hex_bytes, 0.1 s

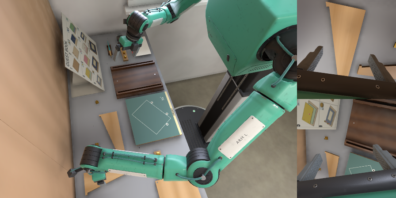R -88 772 731, -32 94 -9, 75 31 58, 110. L -168 928 199, 0 100 0, -25 0 97, 98. Base. Camera 1019, 3 85 53, 100 -4 0

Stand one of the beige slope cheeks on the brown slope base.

8008008008008008000008027EF8A68008008001BF800800800
